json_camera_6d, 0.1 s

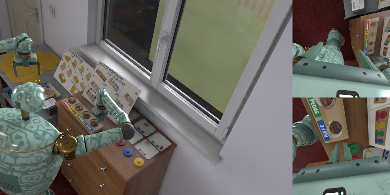R -294 146 1842, -16 74 65, 72 -37 59, 15. L -679 -138 1639, -15 74 65, 94 -10 34, 110. Base. Camera 2404, 16 -74 -65
{"right": {"position": [-0.294, 0.146, 1.842], "rotation": [-0.677, -0.565, 0.472, 0.718, -0.366, 0.592], "gripper": 0.015}, "left": {"position": [-0.679, -0.138, 1.639], "rotation": [-0.316, -0.661, 0.681, 0.936, -0.100, 0.337], "gripper": 0.110}, "base": [0.000, 0.000, 0.000]}

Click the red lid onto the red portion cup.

{"right": {"position": [-0.236, 0.175, 1.820], "rotation": [-0.677, -0.562, 0.475, 0.718, -0.364, 0.593], "gripper": 0.015}, "left": {"position": [-0.678, -0.138, 1.639], "rotation": [-0.315, -0.662, 0.680, 0.936, -0.099, 0.337], "gripper": 0.110}, "base": [0.000, 0.000, 0.000]}
